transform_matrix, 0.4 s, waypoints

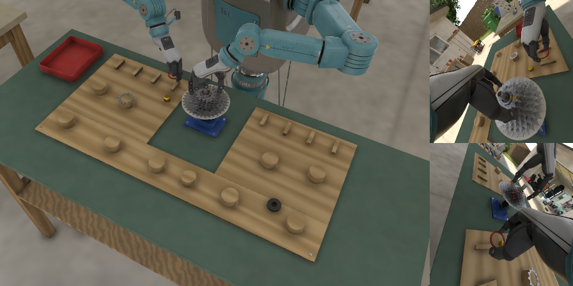R 447 -40 70, 1 1 -100, 42 91 1, 25, tips 15 19 124, 15 73 125, 6 44 71. L 501 138 141, 3 -3 -100, -70 71 -4, 46, tips 15 -5 124, 15 -89 126, 6 -44 72. Base. Camera 1160 662 960, -50 -36 -79, -61 79 2
right matrix: -0.907 0.422 0.005 0.447 0.422 0.906 0.014 -0.040 0.001 0.014 -1.000 0.070; gripper: 0.025; thumb: 0.015 0.019 0.124; index: 0.015 0.073 0.125; middle: 0.006 0.044 0.071
left matrix: -0.713 -0.701 0.025 0.501 -0.701 0.712 -0.031 0.138 0.004 -0.039 -0.999 0.141; gripper: 0.046; thumb: 0.015 -0.005 0.124; index: 0.015 -0.089 0.126; middle: 0.006 -0.044 0.072
base: 0.000 0.000 0.000

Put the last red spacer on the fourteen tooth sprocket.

right matrix: -0.906 0.423 0.007 0.447 0.423 0.906 0.013 -0.040 0.000 0.015 -1.000 0.070; gripper: 0.021; thumb: 0.015 0.021 0.124; index: 0.015 0.071 0.125
left matrix: -0.713 -0.701 0.027 0.501 -0.701 0.712 -0.031 0.138 0.002 -0.041 -0.999 0.149; gripper: 0.048; thumb: 0.015 -0.004 0.124; index: 0.015 -0.090 0.126; middle: 0.006 -0.044 0.074
